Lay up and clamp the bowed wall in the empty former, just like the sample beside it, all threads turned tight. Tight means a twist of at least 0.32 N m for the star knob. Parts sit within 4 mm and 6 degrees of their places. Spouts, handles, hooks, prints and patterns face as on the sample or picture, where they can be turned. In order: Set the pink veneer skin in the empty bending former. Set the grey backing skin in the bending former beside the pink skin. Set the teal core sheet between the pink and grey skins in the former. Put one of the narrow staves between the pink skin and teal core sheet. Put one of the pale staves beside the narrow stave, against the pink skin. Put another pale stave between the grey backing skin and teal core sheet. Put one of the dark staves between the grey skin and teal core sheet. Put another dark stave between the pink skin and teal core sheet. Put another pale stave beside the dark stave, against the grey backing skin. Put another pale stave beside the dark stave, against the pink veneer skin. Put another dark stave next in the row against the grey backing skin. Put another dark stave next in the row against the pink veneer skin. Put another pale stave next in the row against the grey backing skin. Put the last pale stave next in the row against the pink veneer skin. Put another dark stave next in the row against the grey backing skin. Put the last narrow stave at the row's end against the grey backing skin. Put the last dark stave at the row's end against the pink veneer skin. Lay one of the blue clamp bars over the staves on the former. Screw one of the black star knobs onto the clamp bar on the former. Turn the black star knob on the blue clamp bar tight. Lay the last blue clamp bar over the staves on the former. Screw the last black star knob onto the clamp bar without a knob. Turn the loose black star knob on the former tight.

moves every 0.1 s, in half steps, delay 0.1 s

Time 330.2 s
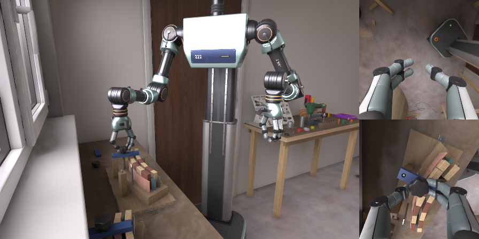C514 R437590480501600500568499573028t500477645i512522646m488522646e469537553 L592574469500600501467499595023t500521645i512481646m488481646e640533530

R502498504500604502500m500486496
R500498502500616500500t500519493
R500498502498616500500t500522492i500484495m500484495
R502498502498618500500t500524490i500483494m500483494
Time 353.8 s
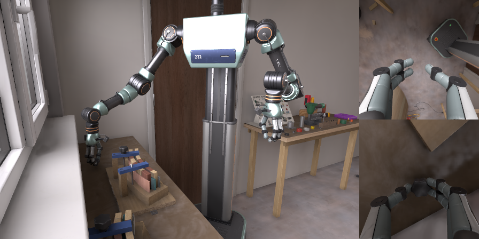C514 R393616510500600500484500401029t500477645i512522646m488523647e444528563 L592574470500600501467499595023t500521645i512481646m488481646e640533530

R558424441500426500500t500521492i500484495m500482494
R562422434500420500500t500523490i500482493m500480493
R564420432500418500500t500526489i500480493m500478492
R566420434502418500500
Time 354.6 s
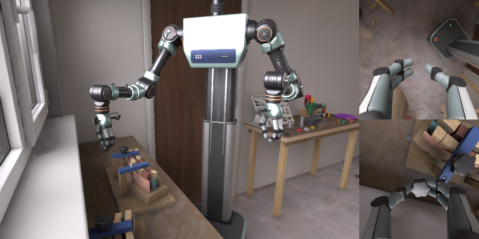C514 R416586485500600500578500437028t500478645i512522646m488523647e454532556 L592574470500600501467499595023t500521645i512481646m488481646e640533530

R572464426500406500500
R575486424502404500500
R577502422502402500500
R577512420500400500500
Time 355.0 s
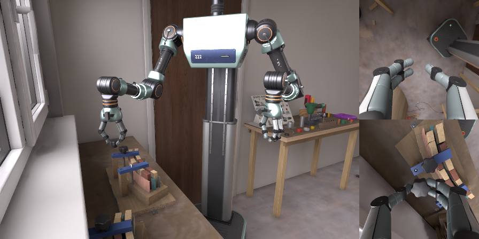C514 R431578470500600500600500497028t500478645i512522646m488523647e464531542 L592574469500600501468499595023t500521645i512481646m488481646e640533530

R575514422500402500500
R568516430500410500500
R560516439498420500500
R541516458498442500500
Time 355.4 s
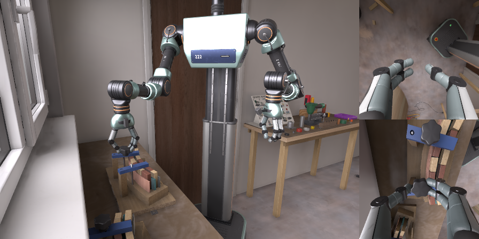C514 R446582454500600501579500561028t500478645i512522646m488523647e475526528 L592574469500600501468499595023t500521645i512481646m488481646e640533530

R523514477498466500500t500522491i500483494m500480493
R510510493500486500500t500517494i500487496m500484495
hold
hold
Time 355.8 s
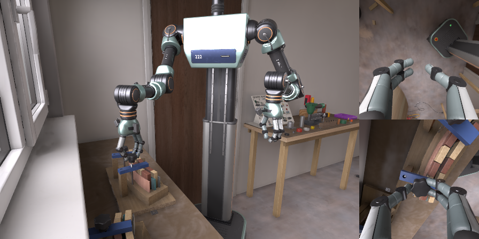C514 R452585448500600500559500581028t500477645i512522646m488523647e478523523 L592574469500600501468499595023t500521645i512481646m488481646e640533530

R500498504498500500500
hold
hold
hold
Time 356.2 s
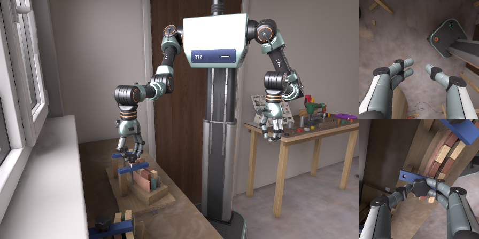C514 R452585448500600500558500581028t500477645i512522646m488523647e478523523 L592574469500600501468499595023t500521645i512481646m488481646e640533530

hold
R498498502
hold
hold
R500498504
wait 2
R498500502500494498500
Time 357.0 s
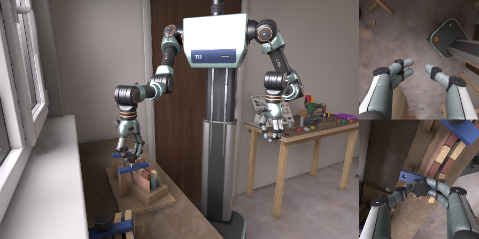C514 R452585448500600500558500581028t500477645i512522646m488523647e478523523 L592574469500600501467499595023t500521645i512481646m488481646e640533530

R494502498502484494500
R494504498502482494500
R496504498
R500506502
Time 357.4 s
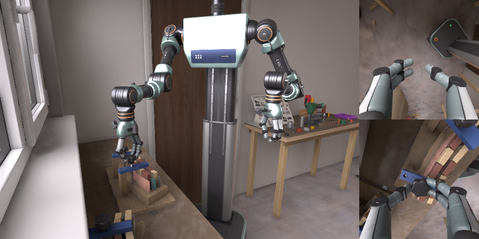C514 R452586447503600501551498586028t500477645i512522646m488523647e476521522 L592574469500600501468499595023t500521645i512481646m488481646e640533530

R500506502
R500508504
R500508504
R500508504
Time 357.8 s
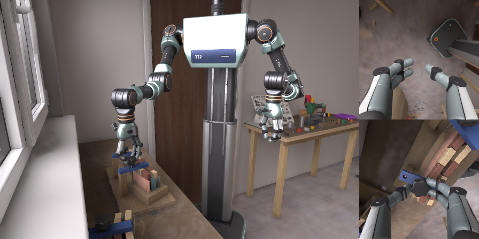C514 R451588447503600501551498586028t500477645i512522646m488523647e476521521 L592574470500600501467499595023t500521645i512481646m488481646e640533530

Rt500519492i500486495m500483494
Rt500519493m500482494
Rt500521491i500484494m500480493
Rt500523490i500482493m500478492
R498502502500506500500t500524489i500481493m500477492
R498502502500542500500
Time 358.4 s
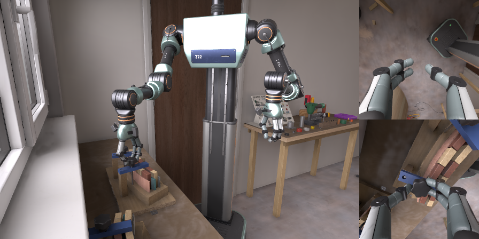C514 R452588447503600501551498586027t500478645i512521646m488523647e476521521 L592574470500600501468499595023t500521645i512481646m488481646e640533530

R498502504500584500500
R498502506500608500500
R500502506500612500500
R500502506498612500500
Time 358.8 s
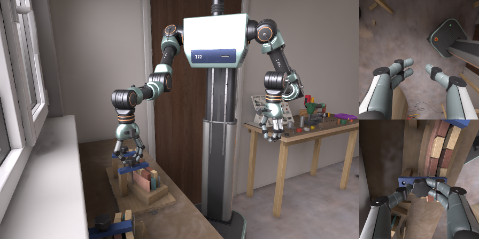C514 R451588448503600500584497553027t500478644i512521646m488524647e476522522 L592574470500600501468499595023t500521645i512481646m488481646e640533530

R500502504498612500500
R500502504500612500500
R502502504500614500500
R502502504500612500500
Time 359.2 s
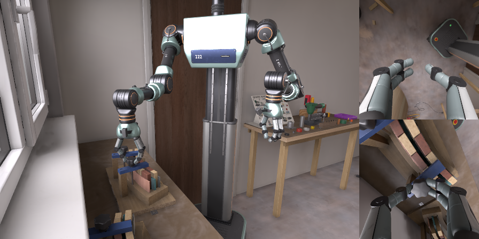C514 R452588448502600498598497478027t500478644i512521646m488523647e477524524 L592574470499600501467499595023t500521645i512481646m488481646e640533530

R502502502500614500500
R502502502500614500500
R502502502500614500500
R502502502500612500500
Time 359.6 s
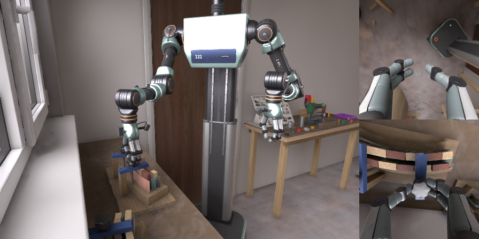C514 R452588448500600497553498415027t500478644i512521646m488523647e478525525 L592574470500600501467499595023t500521645i512481646m488481646e640533530

R502502500500614500500
R502502500500616502500
R500500500500614500500
R500502500500612500500
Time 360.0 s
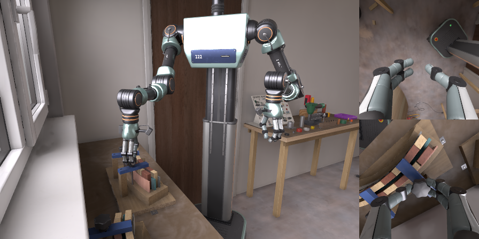C514 R453589448498600498478498403027t500478644i512521646m488523647e479525524 L592574469499600501467499595023t500521645i512481646m488481646e640533530

R500502500500614500500
R500500500500612500500
R498502500500612500500
R498502500500612500500
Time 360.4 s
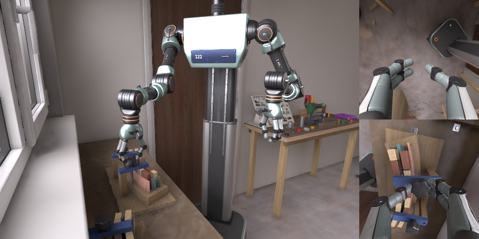C514 R453589447497600500415498447027t500478644i512521646m488523647e479523523 L592574469500600501467499595023t500521645i512481646m488481646e640533530

R498500500500610500500t500521491i500484494m500479492
R496500500500612500500t500524490i500482493m500477491
R496502500500614500500
R496500500500612502500t500521492i500484495m500479493
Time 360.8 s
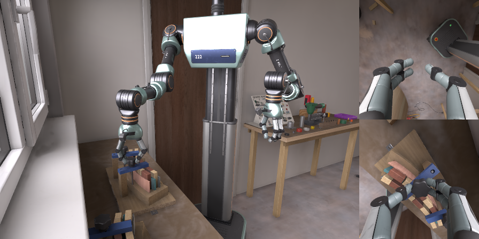C514 R453589447499600503402498522027t500478644i512521646m488523646e478521521 L592574469500600501468499595023t500521645i512481646m488481646e640533530

R496500502500610502500t500524490i500482493m500477491
R496502502498614500500
R496502502498612500500
R496500504500610500500
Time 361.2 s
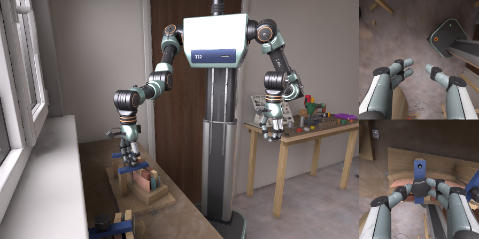C514 R452589447501600503447498585027t500478644i512521646m488523646e477520520 L592574469500600501468499595023t500521645i512481646m488481646e640533530

R496500504500604500500
R498500502500570500500
hold
hold
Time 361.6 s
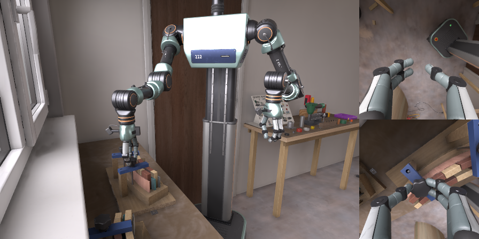C514 R452589447502600502511497599027t500478644i512521646m488523646e476520520 L592574469500600501468499595023t500521645i512481646m488481646e640533530

hold
Rt500512496i500491497m500488497
Rt500499500i500499500m500499500
Rt500498500i500501500m500501500
Rt500497500i500502500m500502500
Rt500497500i500503500m500503500
R500500502t500492500i500508500m500507500
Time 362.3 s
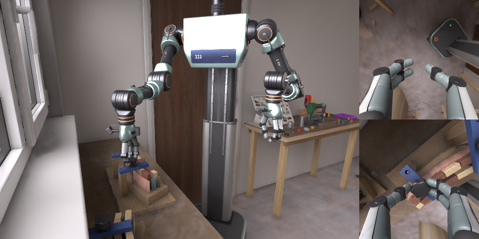C514 R452589447503600502514497599032t500475645i512523646m488526647e476520520 L592574469500600501468499595023t500521645i512481646m488481646e640533530

Ri500510500m500508499
Rt500494501i500507501m500505500
Rm500501500
hold
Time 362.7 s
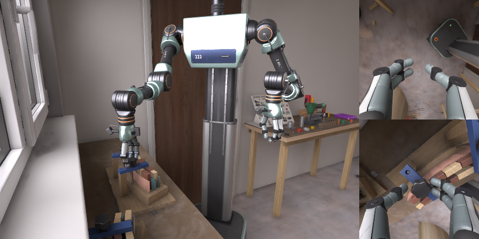C514 R452589447502600502513497599048t500468645i512532647m488533647e476520520 L592574469500600501467499595023t500521645i512481646m488481646e640533530

R500498502500476500500
R500498502498432500500i500499500
R500498502496398498500
R502498504496386498500
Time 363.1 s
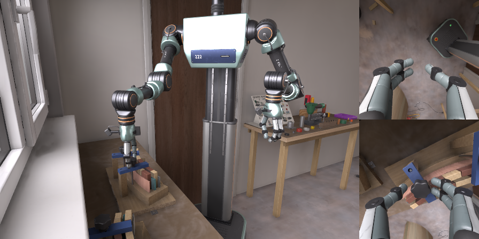C514 R452589447502600502483498599048t500467646i512532647m488532647e476520520 L592574469500600501468499595023t500521645i512481646m488481646e640533530

R500496504498384500500
R502498504498384500500
R502498504498384498500
R502498504498384498500
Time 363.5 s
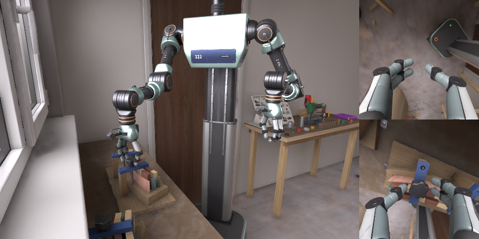C514 R452589447501600502416500555048t500467646i512532647m488532647e476521521 L592574469500600501468499595023t500521645i512481646m488481646e640533530

R500498504498384500500
R500498504498382500500
R502498504498384500500
R502498504498384500500
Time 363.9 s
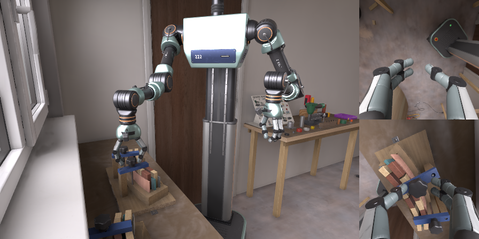C514 R452589447501600501403501476048t500467646i512532647m488532647e477522522 L592574469500600501468499595023t500521645i512481646m488481646e640533530

R502498504498384500500
R500498502498384500500
R500498502500386500500
R500498502500386500500
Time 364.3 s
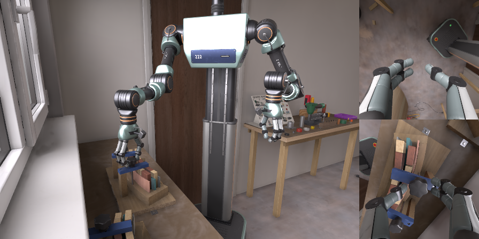C514 R452589447500600500452500413048t500467646i512532647m488532647e477523523 L592574469500600501468499595023t500521645i512481646m488481646e640533530

R502498502500384500500
R502498504500382500500
R500498504500382500500
R500498504500384500500
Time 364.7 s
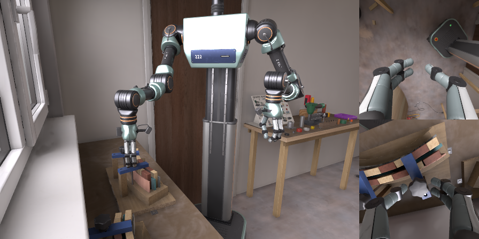C514 R452589447500600500530500405048t500467646i512532647m488532647e477523523 L592574469500600501467499595023t500521645i512481646m488481646e640533530

R500498502500382500500
R500498502500382500500
R500498502500384500500
R500498504500382500500
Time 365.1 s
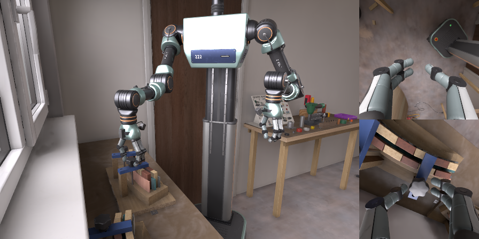C514 R452589447500600500590500457048t500467646i512532647m488532647e477523523 L592574469500600501468499595023t500521645i512481646m488481646e640533530

R500498504500382500500
R500498504500384500500
R500498502500382500500
R500498502500382500500
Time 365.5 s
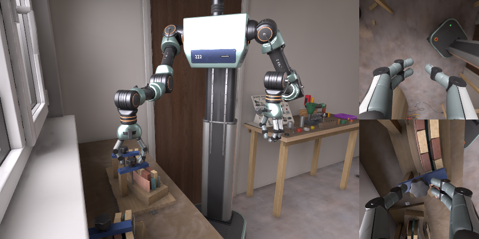C514 R452589448500600500593500537048t500467646i512532647m488532647e477523523 L592574469500600501467499595023t500521645i512481646m488481646e640533530

R500498502500408500500
R500498504500450500500
hold
hold
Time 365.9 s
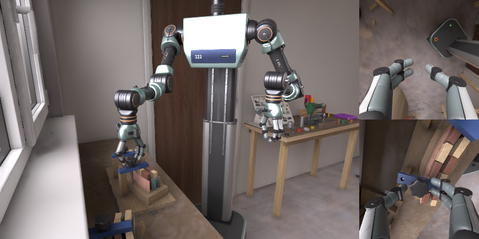C514 R452589448500600500561500579048t500467646i512532647m488532647e477523523 L592574469500600501468499595023t500521645i512481646m488481646e640533530

R500498502500500500500t500505500i500494500m500495500
hold
Rt500505500i500494500m500495500
Rt500506500i500494500m500495500
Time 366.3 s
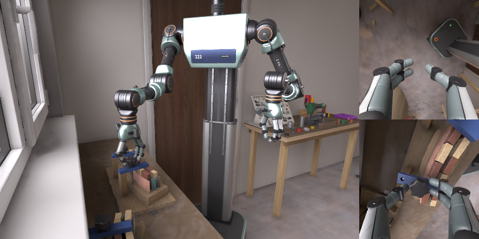C514 R452589448500600500561499579040t500471646i512527647m488528647e477523523 L592574469500600501468499595023t500521645i512481646m488481646e640533530

Rt500506500i500494500m500495500
Rt500506500i500494500m500495500
Rt500502499i500498499m500499499
Rt500511496i500491497m500492497
Rt500521492i500484494m500484495
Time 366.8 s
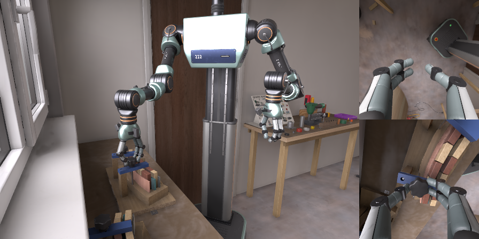C514 R452589448500600500561499579032t500475646i512523647m488525647e477523523 L592574469500600501468499595023t500521645i512481646m488481646e640533530

Rt500527488i500479492m500479493
R500496502500524500500
R500496504500568500500i500479492
R500496504498602500500
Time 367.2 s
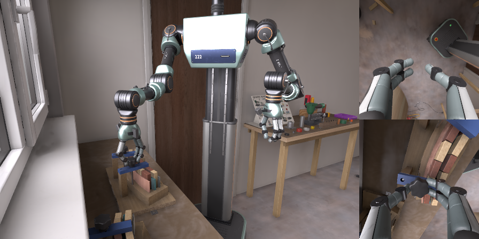C514 R452589447500600501570499572028t500477645i512522646m488523646e477523522 L592574469500600501467499595023t500521645i512481646m488481646e640533530

R500496504498616500500
R500496502500618500500
R500496502500616500500
R500496502500620500500
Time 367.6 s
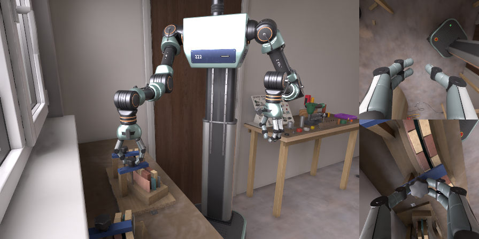C514 R452589447501600500600499499028t500477645i512522646m488523646e477523523 L592574469500600501467499595023t500521645i512481646m488481646e640533530

R500496502500616502500
R500496502500618500500
R500496500500616500500
R500496500500618500500
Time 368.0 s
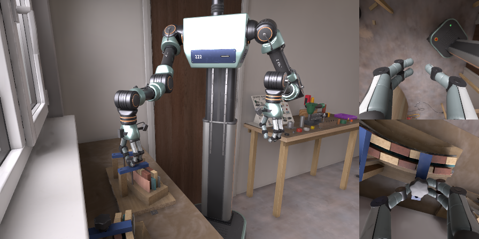C514 R452589448501600500568500427028t500477645i512522646m488523646e477523523 L592574469500600501468499595023t500521645i512481646m488481646e640533530

R500496500500618502500
R500496500500618502500
R498496500498616500500
R498496500498618500500
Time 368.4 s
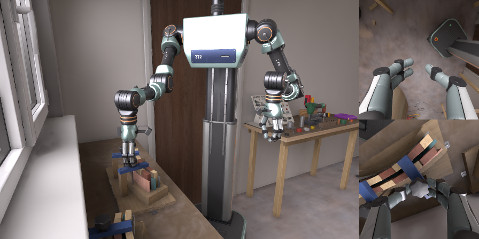C514 R452589448500600500492500400028t500477645i512522646m488523646e477523523 L592574470500600501468499595023t500521645i512481646m488481646e640533530

R498496500500618500500
R498496500500616500500
R498496502500618500500
R498496502500618502500
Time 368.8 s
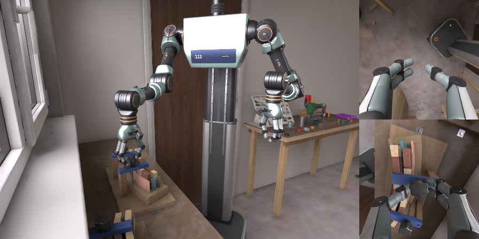C514 R452589448501600500422501438028t500477645i512522646m488523646e477523522 L592574470500600501468499595023t500521645i512481646m488481646e640533530

R498496502500618502500
R498496502500618500500
R498496502498616500500
R498496502500616500500
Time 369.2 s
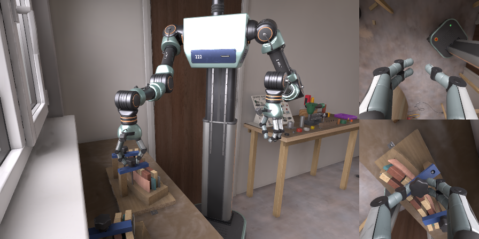C514 R452589447501600500401500515028t500477645i512522646m488523646e478523523 L592574469500600501467499595023t500521645i512481646m488481646e640533530

R498496502500618500500
R498496504500616500500
R498496504500618502500
R498496504500620502500
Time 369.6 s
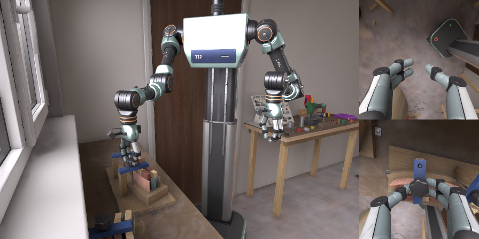C514 R452589447501600500443500582028t500477645i512522646m488523646e477523522 L592574469500600501467499595023t500521645i512481646m488481646e640533530

R498496504500618500500
R498496504498590500500
R498496504500548500500
hold
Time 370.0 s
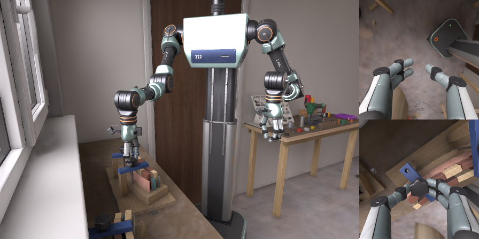C514 R452589447501600500511500599028t500477645i512522646m488523646e477523523 L592574469500600501467499595023t500521645i512481646m488481646e640533530

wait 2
Rt500514495i500489497m500490497
Rt500499500i500499500m500499500
Rt500498500i500501500m500501500
Rt500498500i500503500m500502500
Rt500498500i500504500m500504500
Rt500494500i500508500m500508500
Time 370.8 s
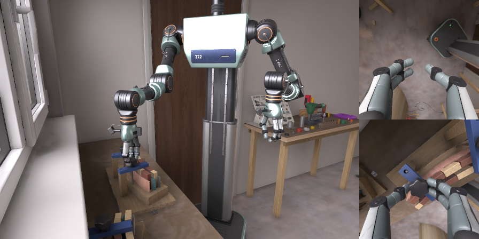C514 R452589448501600501513499599033t500474645i512524647m488525646e477522522 L592574470500600501468499595023t500521645i512481646m488481646e640533530

Rt500493500
Rm500504500
hold
Ri500501500
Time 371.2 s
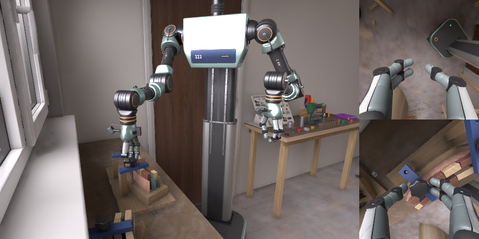C514 R452589448500600501513499599047t500467645i512531647m488532646e477522522 L592574469500600501468499595023t500521645i512481646m488481646e640533530

R502498502500476500500
R502498502500432500500
R500498502500398500500
R500498502498384500500
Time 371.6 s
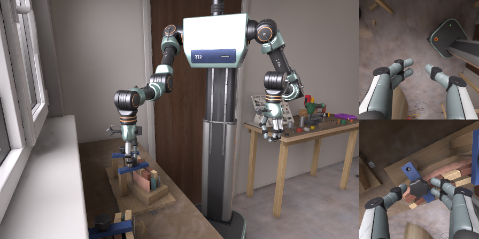C514 R452589448500600501483499599048t500467645i512532647m488532646e477522522 L592574469500600501468499595023t500521645i512481646m488481646e640533530

R500498502498384500500
R500498504500382500500
R498498504500384500500
R500498502500384500500
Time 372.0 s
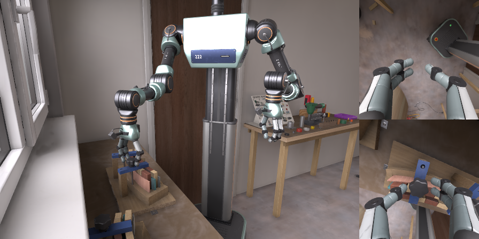C514 R452589448500600500417500555048t500467645i512532647m488532646e477523523 L592574469500600501467499595023t500521645i512481646m488481646e640533530

R500498502500382500500
R500498502500382500500
R500498502500384500500
R500498502500384500500
